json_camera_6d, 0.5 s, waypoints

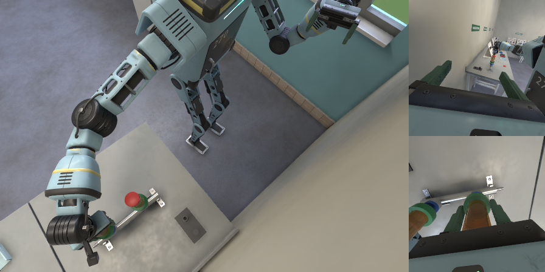R -340 317 733, -1 40 91, -74 61 -28, 58. L 398 -334 707, -55 79 -28, -83 -47 29, 110. Base. Camera 941, 1 -40 -92
{"right": {"position": [-0.340, 0.317, 0.733], "rotation": [0.676, 0.678, -0.290, -0.737, 0.614, -0.283], "gripper": 0.058}, "left": {"position": [0.398, -0.334, 0.707], "rotation": [-0.100, -0.390, -0.915, -0.832, -0.472, 0.292], "gripper": 0.110}, "base": [0.000, 0.000, 0.000]}

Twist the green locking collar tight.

{"right": {"position": [-0.341, 0.319, 0.741], "rotation": [-0.087, 0.913, -0.398, -0.996, -0.084, 0.025], "gripper": 0.052}, "left": {"position": [0.398, -0.333, 0.706], "rotation": [-0.100, -0.389, -0.916, -0.832, -0.472, 0.292], "gripper": 0.110}, "base": [0.000, 0.000, 0.000]}
